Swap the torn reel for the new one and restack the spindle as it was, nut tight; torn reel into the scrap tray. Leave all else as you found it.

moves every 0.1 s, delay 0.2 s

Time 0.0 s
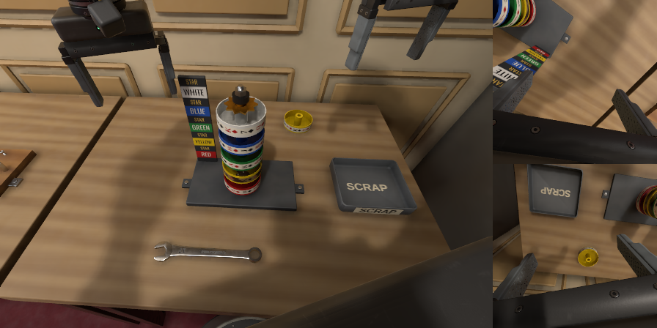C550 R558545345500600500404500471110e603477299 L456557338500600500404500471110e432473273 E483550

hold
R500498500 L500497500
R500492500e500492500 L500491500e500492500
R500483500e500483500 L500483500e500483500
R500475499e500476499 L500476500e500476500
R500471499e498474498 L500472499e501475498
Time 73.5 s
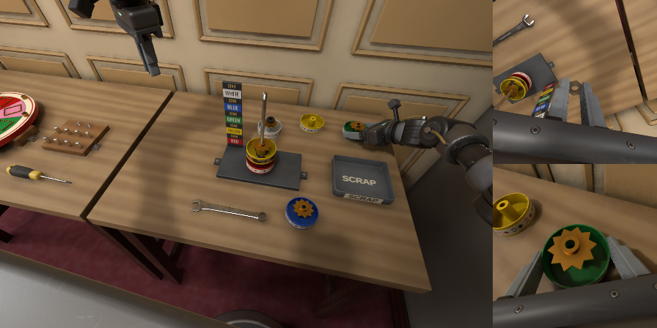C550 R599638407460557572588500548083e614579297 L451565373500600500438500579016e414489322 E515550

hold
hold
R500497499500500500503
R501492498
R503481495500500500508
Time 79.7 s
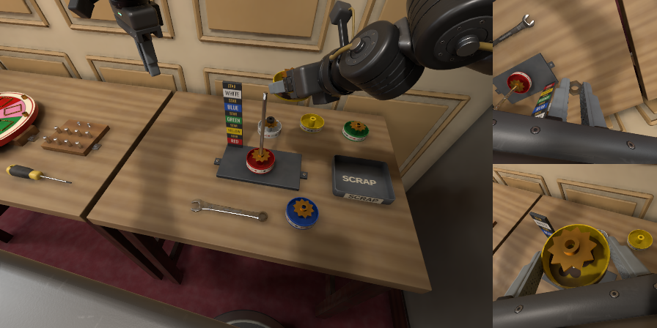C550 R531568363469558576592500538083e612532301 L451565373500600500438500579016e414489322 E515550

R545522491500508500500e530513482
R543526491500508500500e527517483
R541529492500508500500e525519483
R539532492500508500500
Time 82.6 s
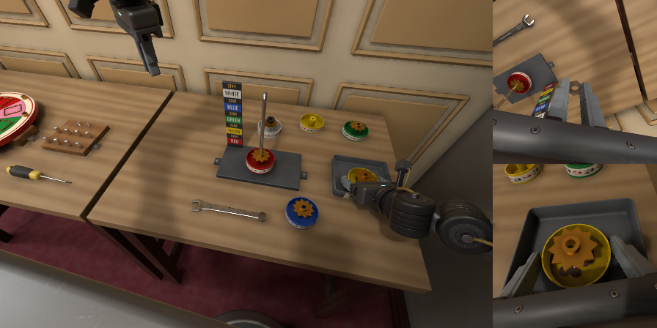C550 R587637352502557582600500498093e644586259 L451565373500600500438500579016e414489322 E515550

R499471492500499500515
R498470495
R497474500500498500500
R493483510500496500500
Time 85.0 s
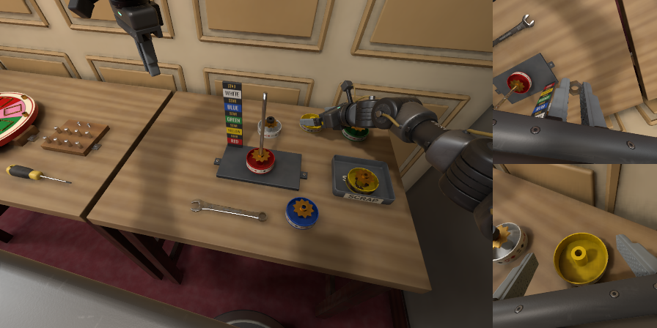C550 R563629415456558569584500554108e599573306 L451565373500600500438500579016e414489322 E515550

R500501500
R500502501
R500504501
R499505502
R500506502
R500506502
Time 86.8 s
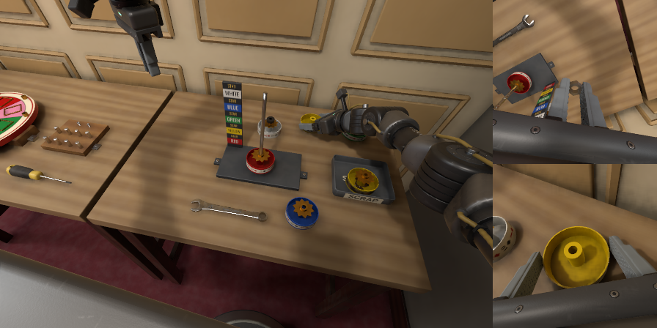C550 R562638418456557569584500554091e588578309 L451565373500600500438500579016e414489322 E515550

hold
R501500500500500500489
hold
hold
R500500500
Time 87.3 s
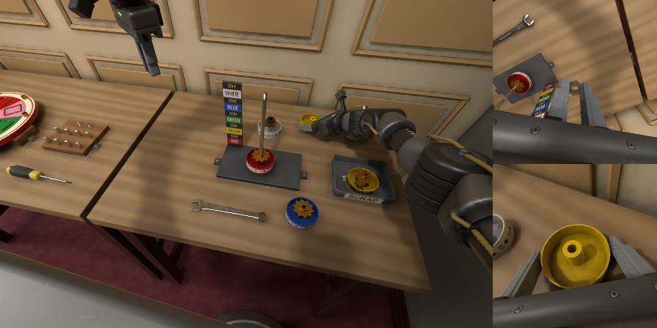C550 R562639418456557569584500554089e586578309 L451565373500600500438500579016e414489322 E515550

hold
hold
R500494500
R500487500
R500473500
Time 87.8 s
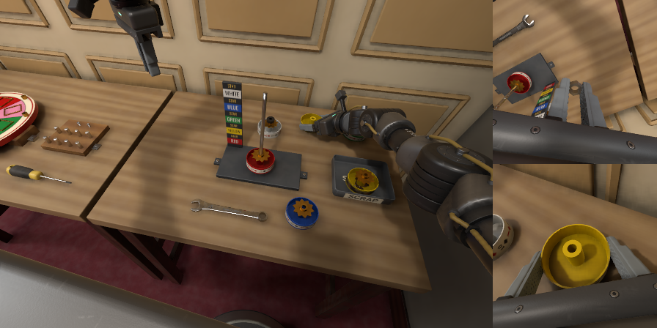C550 R562638418456557569584500554084e587578309 L451565373500600500438500579016e414489322 E515550

R498462498
R494452493
R488448487499501501500
R482448480
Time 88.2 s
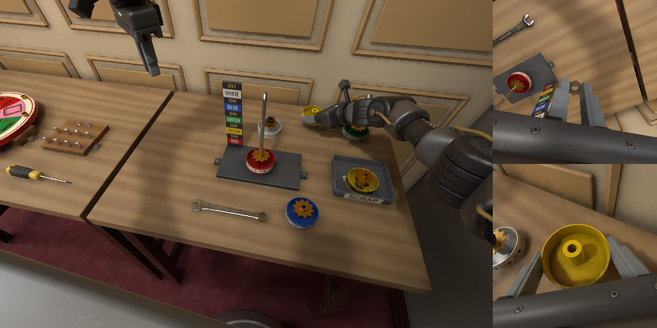C550 R561625417456557569584500554084e598571307 L451565373500600500438500579016e414489322 E515550

R478451476500501500500
R475453473
R474454473
R473455474500501500500
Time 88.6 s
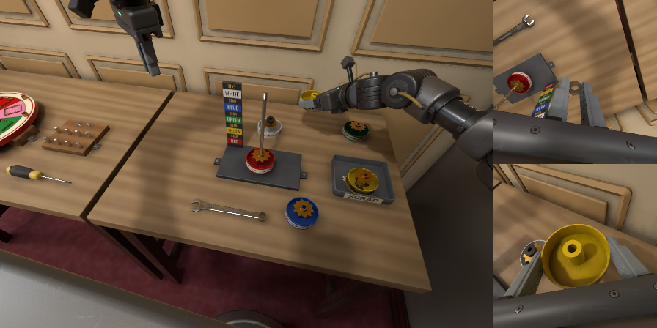C550 R553605408457557570585500552084e610562303 L451565373500600500438500579016e414489322 E515550

R472456473
R472456472499501500500
R472457471499501501500
R469461469
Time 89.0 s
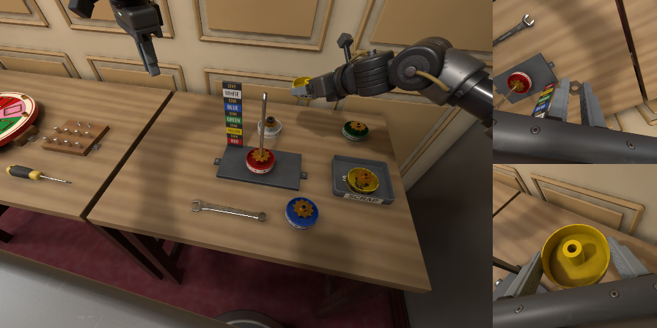C550 R542587398459557571586500551084e613553303 L451565373500600500438500579016e414489322 E515550

R467464467500501500500
R465469464
R463474462500501500500
R462480462499501500500
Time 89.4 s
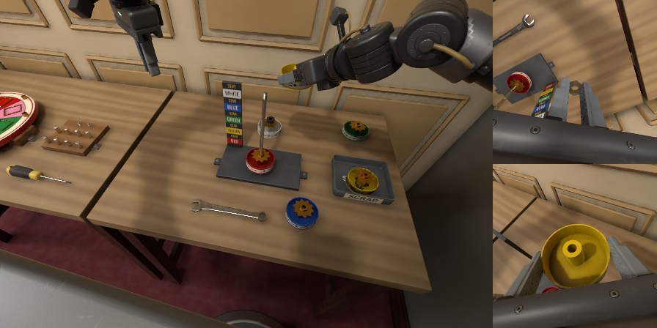C550 R528571383460557572587500549084e610543304 L451565373500600500438500579016e414489322 E515550

R463484462499501500500
R469490468
R476496476
R487505487
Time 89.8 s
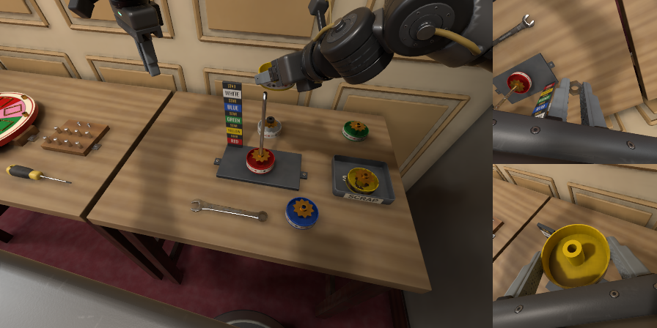C550 R516566370461557572588500548084e602535307 L451565373500600500438500579016e415489322 E515550

R495510495500500500500
R500509499
hold
hold
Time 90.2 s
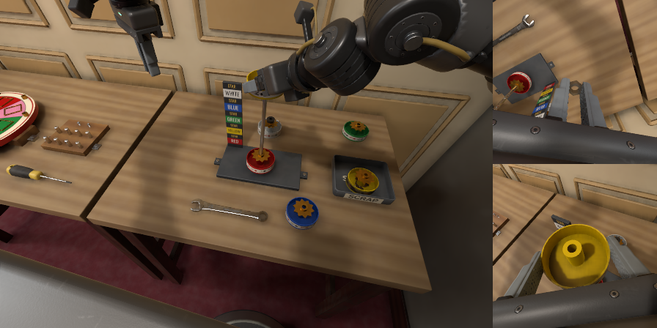C550 R512568367461557572588500548084e599536308 L451565373500600500438500579016e414489322 E515550

hold
hold
R500501500
R500502500501500498500
R500503499
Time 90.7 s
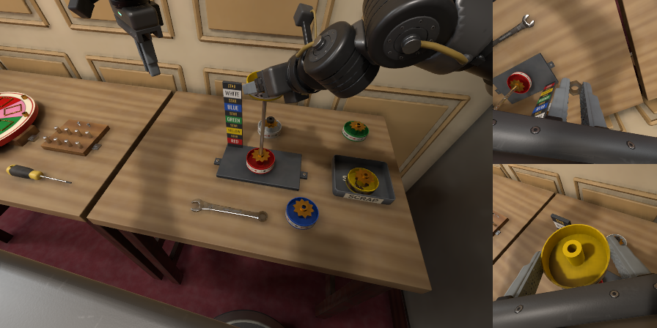C550 R512568367461557572588500548084e599536308 L451565373500600500438500579016e414489322 E515550

R500504499501500498500
R500505500501500498500
R500505500
R500504500
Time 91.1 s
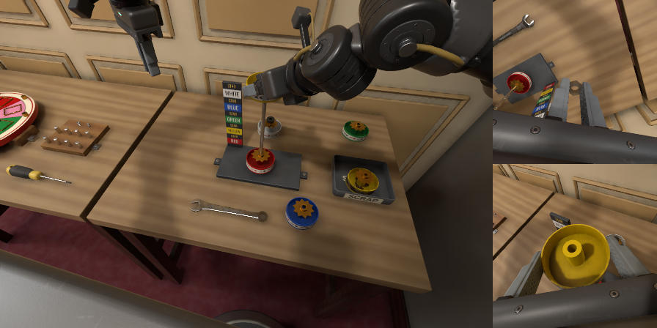C550 R512570367462558573588497548084e599536308 L451565373500600500438500579016e415489322 E515550

R499504499
R499505499
R499505499
R499505499
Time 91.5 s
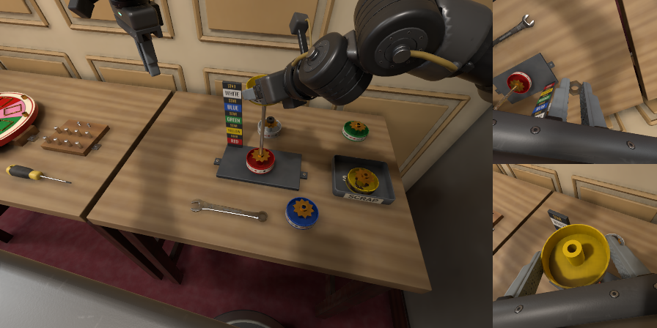C550 R512572367463558573588496548084e598537308 L451565373500600500438500579016e414489322 E515550

R499505499
R499505499
R499503499
R499502499
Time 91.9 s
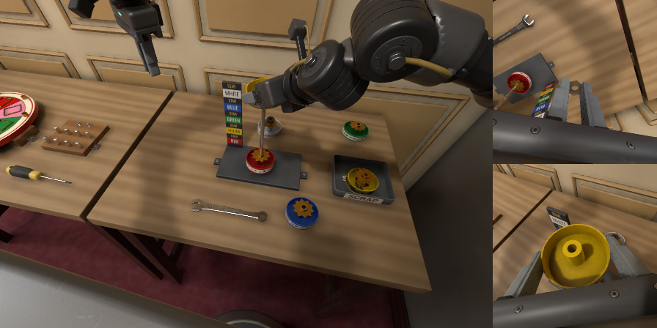C550 R512574367463557573588496548084e598539309 L451565373500600500438500579016e414489322 E515550

hold
hold
hold
R500505499499500501500
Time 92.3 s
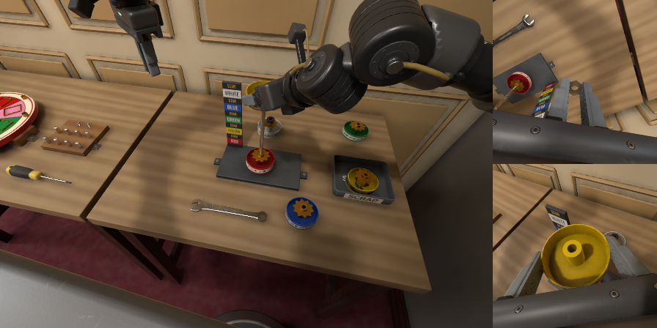C550 R512575367463557573588496548084e598539309 L451565373500600500438500579016e414489322 E515550

R500511499499500502500
R500522500499500503500
R501530500499500502500
R501539500
R500543500
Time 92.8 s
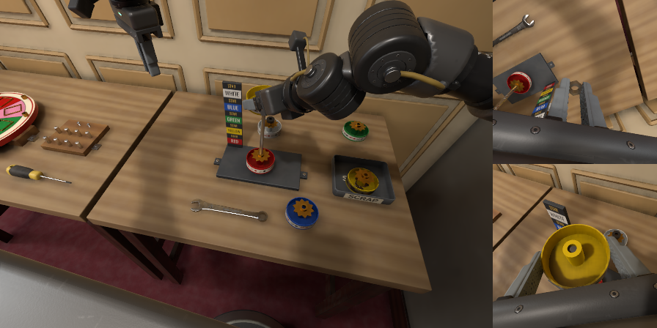C550 R512581367461557572588499548084e600547309 L451565373500600500438500579016e414489322 E515550

R500545500
R500545500
R501545500
R501544499e506534492
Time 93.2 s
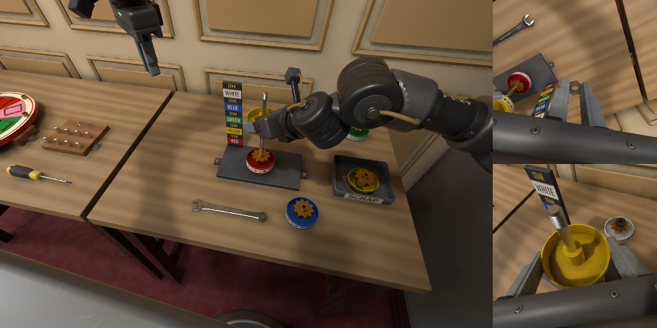C550 R512600367461558572588500548084e602561307 L451565373500600500438500579016e414489322 E515550

R500538499e504529492
R500532499e503523493
R500522500e502516495
R500514500e502510497
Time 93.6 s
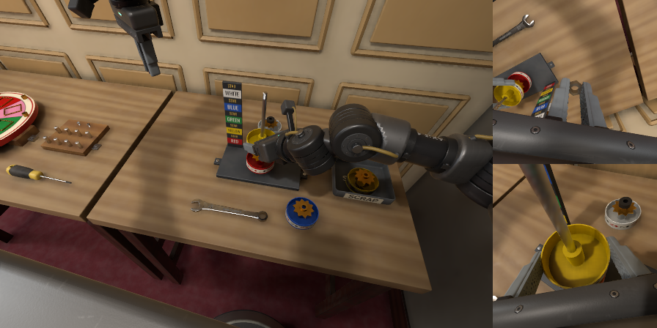C550 R512615367461558572588500548084e603574304 L451565373500600500438500579016e414489322 E515550

R500507500
hold
hold
R500500499500500500510
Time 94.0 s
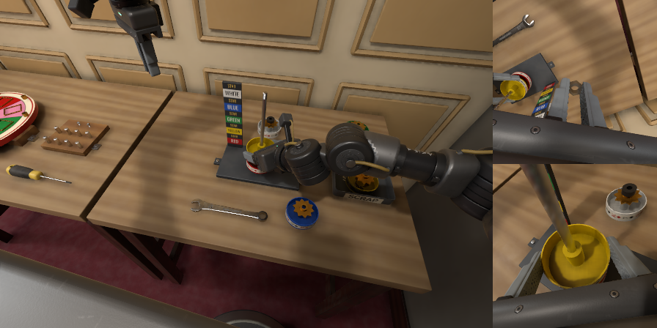C550 R512620367461558572588500548084e604576304 L451565373500600500438500579016e414489322 E515550

hold
hold
hold
hold
R502498496
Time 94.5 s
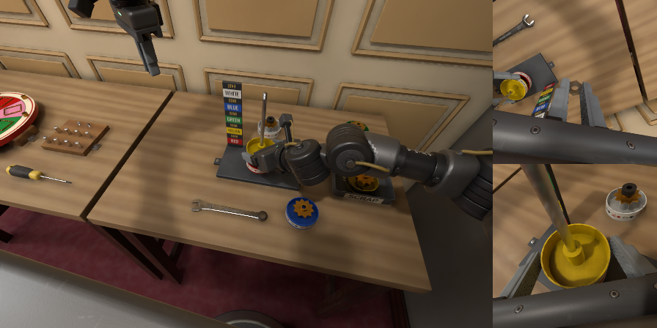C550 R512620367461558572588500548094e604576304 L451565373500600500438500579016e414489322 E515550

R506497491500500501510
R511494481
R516493474500500500504
R522493472501503500500
R527496475502505500500
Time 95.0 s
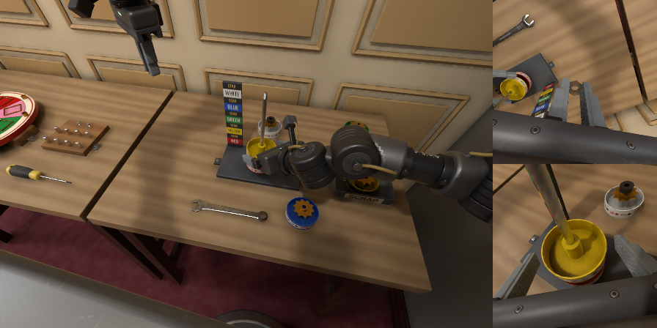C550 R516618360461557572588500548108e609576301 L451565373500600500438500579016e414489322 E515550

R532500483502509500500
R538503492503513500494
R543505498504516500500
R546506500505517500489
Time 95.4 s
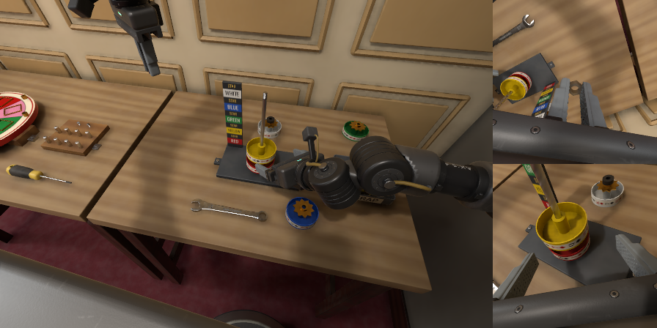C550 R526617353467555577592499539108e617577296 L451565373500600500438500579016e414489322 E515550

R547506501506518500500e522508480
R546507500506518500496e521494484
R543506500505517500500e515469499
R541505500505516500500e502444513
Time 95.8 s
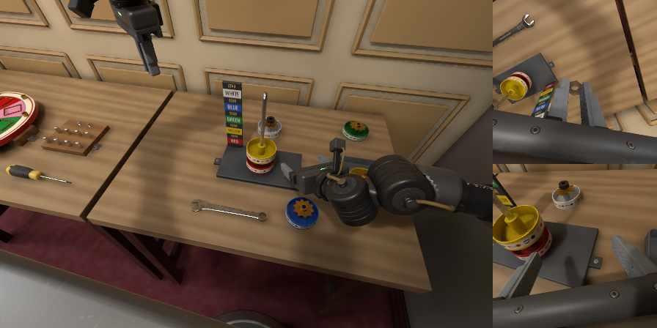C550 R547620353489549587599497514093e625579288 L451565373500600500438500579016e414489322 E515550

R541504500505516500496e490437523
R546506500505518500500e487452519
R548507499505519500495e494479507
R549509497505519501500e505502495
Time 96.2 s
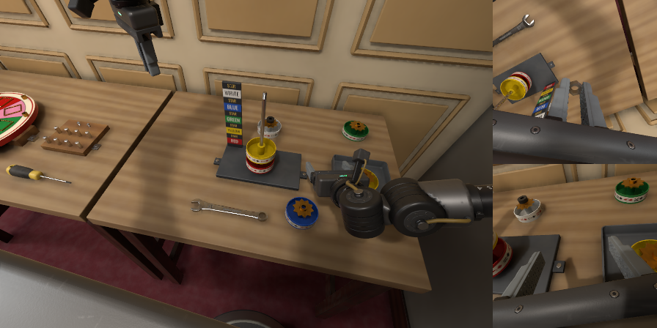C550 R564622353510542590600497490089e624557295 L451565373500600500438500579016e415489322 E515550

R547509496505518500500e512515489
R539506497504515500500e514518487
R529505498503511500497e511515489
R520503499502508500500
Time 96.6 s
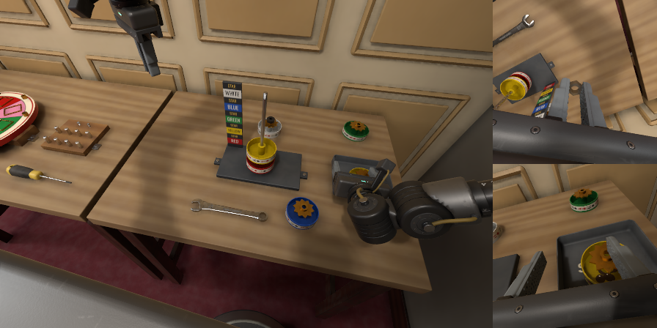C550 R580624352529537588595499469084e627559293 L451565373500600500438500579016e414489322 E515550

R511501500502505500500
hold
hold
hold
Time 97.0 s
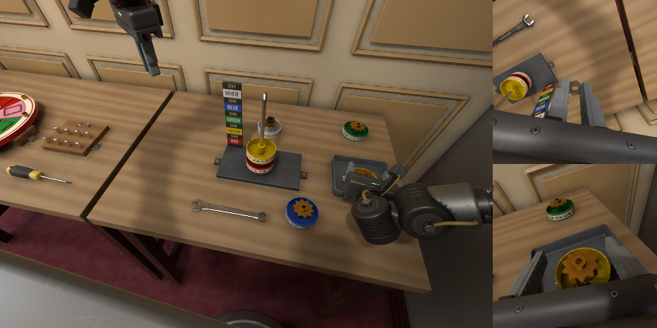C550 R588626351538534586591500460081e629562290 L451565373500600500438500579016e414489322 E515550

hold
R500502500
R500505501500500500495
R500506501
R500506501
